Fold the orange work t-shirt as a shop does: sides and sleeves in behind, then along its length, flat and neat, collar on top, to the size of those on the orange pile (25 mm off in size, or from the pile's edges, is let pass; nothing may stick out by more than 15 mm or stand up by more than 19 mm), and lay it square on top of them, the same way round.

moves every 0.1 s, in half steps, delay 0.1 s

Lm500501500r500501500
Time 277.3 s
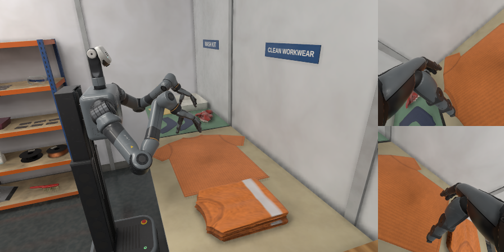C521 R491624546499600500598501521096t517487622i529606624m506607625r482607621e438628473 L488618643500600500402500478096t517513622i529394623m506393625r482393621e396620670

R500502494t500506502i499494501m500494500r501494500 L491504495t500495502i499506501m500506500r501506500
R500506483t500511502i499489501m500488500r501488500 L477510490t500489502i499511501m500512500r501511500
R498512475t500512501i499489501m500488500r501489500 L464514484i499511501m500512500r501512500
R498514468500498500500t500511500i499488500m500488500r501489500 L458516480500498500500t500489500i499512500m500512500r501512500
R499516466t500510500i499488500m500488500r501488500 L454520477t500490500i499512500m500512500r501512500
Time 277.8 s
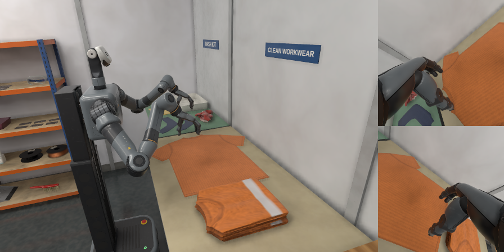C521 R490626542499600500598501521079t517499624i528594625m506595625r483595621e435629471 L483620641501600500402501478080t517502624i528406625m506406625r483406621e393622670

R500518463t500511500i499489500m500488500r501489500 L450524477t500490500i499511500m500512500r501512500
R501520461t500506500i500499500m500499500r501494500 L447526476t500490500i500504500m500505500r500505500
R501522459499498498500t501518498i499492499m500496499r500495500 L445528475t500497500i500504500m500504500r500504500
R498522464t500502500i500497500m500496500 L450526477t500498500e460526486
R500518472t500503500i500497500m500497500 L464518480500498500500t500502500i500500499m500501500e477550458
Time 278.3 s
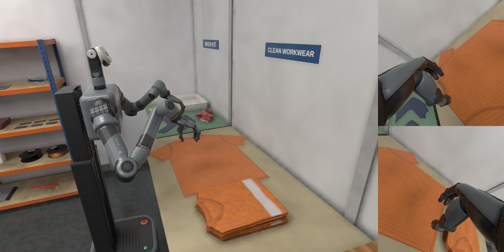C521 R490631532500600500597500523048t517517623i527580624m506583624r484582621e424630463 L469627634501600501403501477055t517490624i527419625m506418625r484418621e381627670

R500514478t499496500i500501500m500498500 L474514484t500492499i500504499m500502499r500501500e498590398
R503514480m500499500 L478516487t500498500i500501500m500501500e504604350
R501514480 L472518485t500495500i500503501m500502500e502590329
R499516477500498500500 L467520481t500501500i500499500m500500501e495566306
R498518473 L462522481500498500500i500499500e488538289
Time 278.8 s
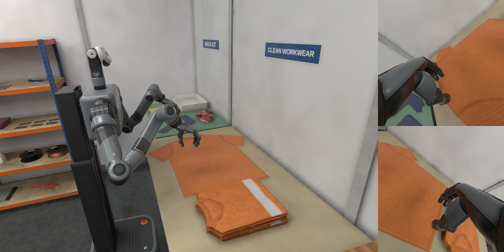C521 R490636525500600500597500524050t517514623i527580625m506580624r484580621e415631459 L460633630501600500403501476048t517485624i526422625m506421625r484419621e377652629

R499522470 L465520484m500499500e487508311
R500528468 L481512490e495494390
R502532467500498500500 L495504498e500494463
R501522480
L501502502501500502500
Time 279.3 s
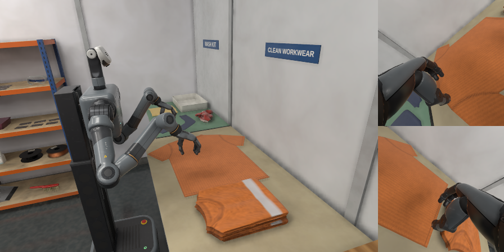C521 R490643517500600501597500525050t517514623i527580625m506580624r484580621e406631455 L455636627501600500403501475050t517487624i527420625m506420625r484420621e375652603

R500500500
hold
hold
hold
Re493486499 Le487488499
